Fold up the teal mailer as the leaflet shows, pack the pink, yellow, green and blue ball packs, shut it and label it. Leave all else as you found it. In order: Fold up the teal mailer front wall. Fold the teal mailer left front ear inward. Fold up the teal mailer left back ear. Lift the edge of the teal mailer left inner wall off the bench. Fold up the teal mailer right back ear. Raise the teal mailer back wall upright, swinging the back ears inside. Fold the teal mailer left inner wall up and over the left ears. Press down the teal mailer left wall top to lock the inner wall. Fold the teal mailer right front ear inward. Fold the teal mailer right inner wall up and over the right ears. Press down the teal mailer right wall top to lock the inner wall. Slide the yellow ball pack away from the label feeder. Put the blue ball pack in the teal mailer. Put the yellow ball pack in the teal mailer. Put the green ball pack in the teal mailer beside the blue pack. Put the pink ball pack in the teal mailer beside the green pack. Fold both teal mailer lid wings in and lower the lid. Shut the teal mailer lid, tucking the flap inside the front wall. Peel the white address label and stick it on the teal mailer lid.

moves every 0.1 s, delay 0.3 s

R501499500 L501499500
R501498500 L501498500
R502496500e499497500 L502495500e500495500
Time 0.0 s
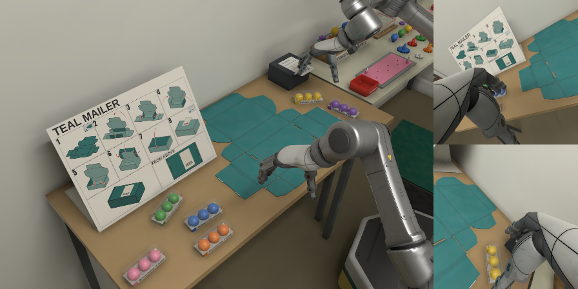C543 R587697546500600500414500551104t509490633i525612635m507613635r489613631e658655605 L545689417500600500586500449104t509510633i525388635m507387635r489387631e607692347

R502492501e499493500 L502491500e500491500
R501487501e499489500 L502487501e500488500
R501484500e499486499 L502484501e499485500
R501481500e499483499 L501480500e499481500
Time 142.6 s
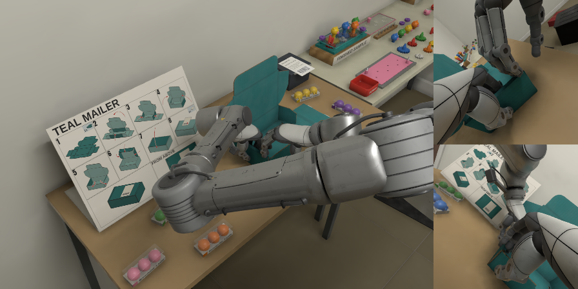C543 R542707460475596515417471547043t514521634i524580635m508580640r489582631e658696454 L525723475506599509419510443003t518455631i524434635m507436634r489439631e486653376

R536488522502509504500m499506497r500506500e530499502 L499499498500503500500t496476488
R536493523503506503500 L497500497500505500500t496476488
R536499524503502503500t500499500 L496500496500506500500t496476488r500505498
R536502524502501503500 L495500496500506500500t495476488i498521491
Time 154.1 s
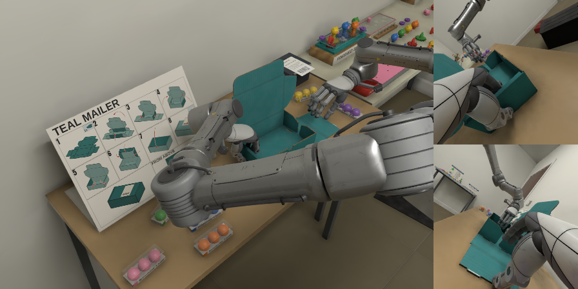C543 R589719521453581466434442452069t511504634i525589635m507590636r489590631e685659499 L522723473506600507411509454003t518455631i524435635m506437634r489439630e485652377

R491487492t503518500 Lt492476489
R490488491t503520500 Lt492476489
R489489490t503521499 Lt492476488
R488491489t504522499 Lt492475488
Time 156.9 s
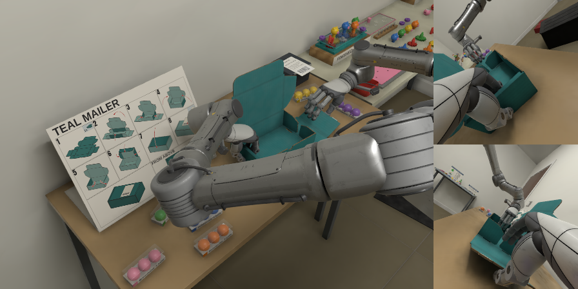C543 R585720518452581465435441452062t512512634i525589635m507590636r489590631e683661498 L522723473506600508411509454003t518456631i524435634m506437634r489439630e485651377

R483471487 Lt492475488
R479474485t501504500 Lt492475488
R478479483 Lt492475488
R477484483t501504500 Lt492475488
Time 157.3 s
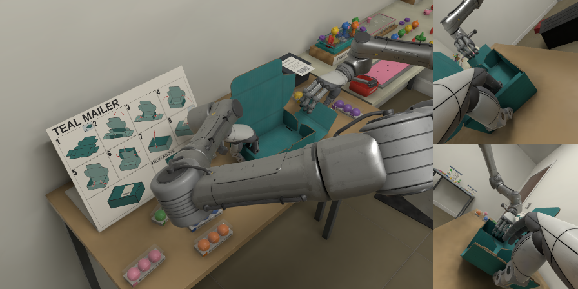C543 R580708514453581466434442452064t512509634i525589635m507590636r489590631e686656500 L522723473506600508411509454003t518456631i524436634m506437634r489439630e485651377

R477489483t501504500 Lt492475488
R482493486e489498504 Lt492475488
R491496492t501504500e493498503 Lt492475488
R502500501 Lt492475488
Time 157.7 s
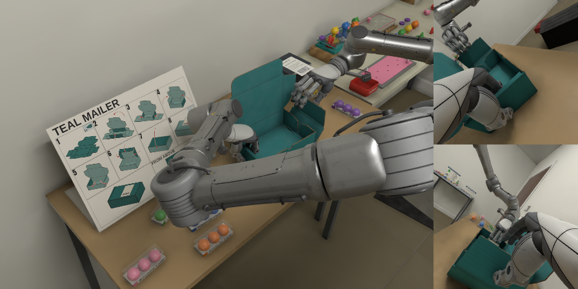C543 R570699507453581466435441452063t512511634i525589635m507590636r489590631e684654502 L522723473506600508411509454003t518456631i524436634m506437634r489439630e485651377

R516505511 Lt492475488
R525510518 Lt492475488
R528514520t500500499 Lt492475488
R529515520t500499500 Lt492475488i498520491
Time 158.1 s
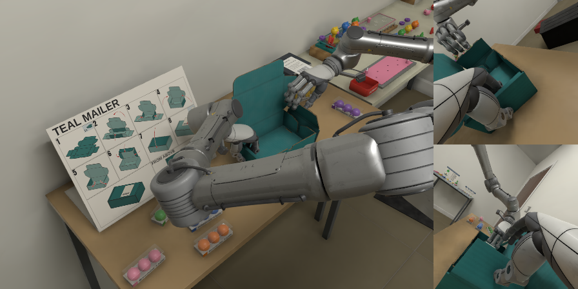C543 R567697505452581465435441452059t513514634i525589635m507590636r489590631e683653502 L522723473506599508411509454003t518456631i524435634m506437634r489439630e485651378

R530514521e507499499 Lt492475488
R530508520t500503501i500497500m500497500r500497500 Lt492475489
R528496515t501505500i500495500m500494499r500495500 Lt492475488i496519492
R526490511r500495500 Lt492475488
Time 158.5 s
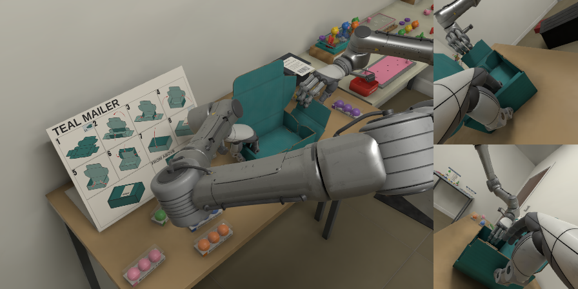C543 R577703512452581465435441452059t513514633i525589635m507590636r489590631e687655500 L522723473506600508411509454003t518456631i525436634m506437634r489439630e485651377

R524492508499500500500t500502500i500499500m500499500r500496500 Lt492475488
R522500507498500502500t501513498i500493499m500497499 Lt492475488
R520513505497500504500t500501500i500498500m500498500 Lt492475488
R517523503497500505500t499497500r499500500e494514494 Lt492475488
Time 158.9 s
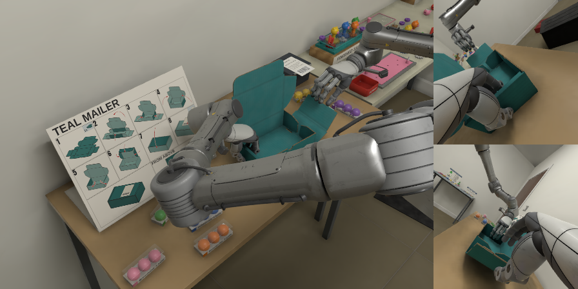C543 R590703520452581466435441452051t513518634i524585636m507585635r489585631e693652500 L522723473506600508412509454003t518456631i526436635m506437634r489439630e485652377

R509526501497500506500m500500501e488515495 Lt492475488
R502527499499501506500r500501500e484517494 Lt492475488e501501503
R495527497501501506500 Lt492475488
R492523496502501504500 Lt492475488
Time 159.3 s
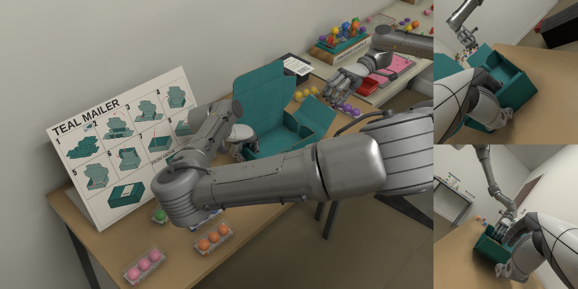C543 R599707522447576463438435455045t514521634i525582635m507583635r489583631e695655498 L522723473506600508412509454003t518456631i526436635m506437634r489439630e485652377

R495512497501501502500 Lt492475488r500502499
Lt492475488
R500499499 Lt492475488
Lt492475488
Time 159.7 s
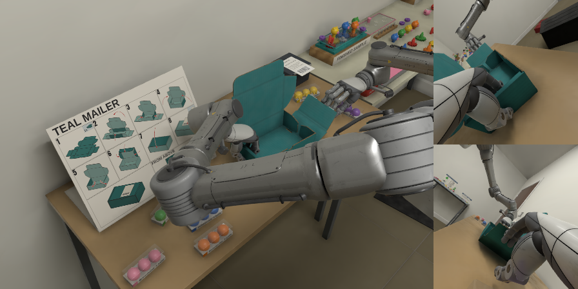C543 R598718522440571463444430456048t513518634i525583635m507583636r489584631e689663494 L522723473506600508412509454003t518456631i526436635m506437634r489439630e485651378

R498498498 Lt492475488
R494494495 Lt492475488i496520491
R488488492 Lt492475488
R482483490500500501500 Lt492475488
